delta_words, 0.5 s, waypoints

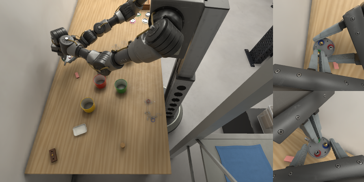R -463 830 733, -77 39 -51, -62 -23 75, 64. L -474 811 717, -28 95 10, 96 29 -5, 7. Base. Camera 1724, 1 87 50, 100 -1 0

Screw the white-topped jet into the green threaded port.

R away 1 tipaway 0 close 10 L near 2 tipnear 18 cw 61 tipleft 6 open 1 B500500500
